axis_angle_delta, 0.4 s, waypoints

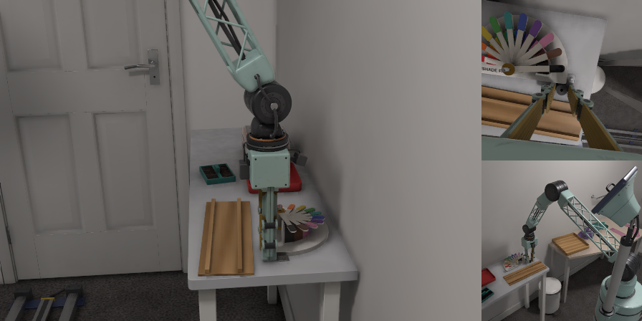R 857 114 27, 0 0 -100, 0 -100 0, 36. Base. Camera 723 -995 649, 6 93 -35, 100 -8 -2

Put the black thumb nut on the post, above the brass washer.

position: 0.0 0.0 0.0; gripper: 2.0
base: 0.0 0.0 0.0
